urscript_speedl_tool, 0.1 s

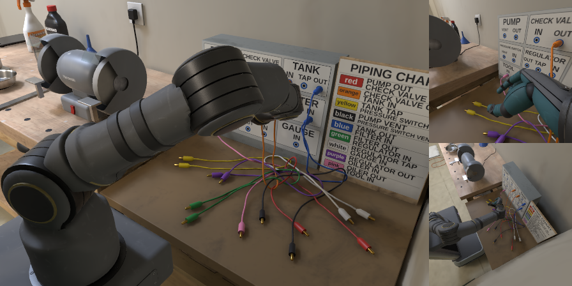R 17 398 756, -69 71 13, 16 -3 99, 17, tips 13 19 105, 13 60 105, 5 36 62. Base. Camera 550, 0 51 86, 100 1 0

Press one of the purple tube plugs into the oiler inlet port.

speedl(in_tool([-0.196, -0.046, 0.064, 0.56, 0.08, -0.78]), a=5)
rq_move(202)
set_thumb([0.000, 0.000, 0.000])
set_index([0.000, 0.000, 0.000])
set_middle([0.000, 0.000, 0.000])
set_base([0.000, 0.000, 0.00])
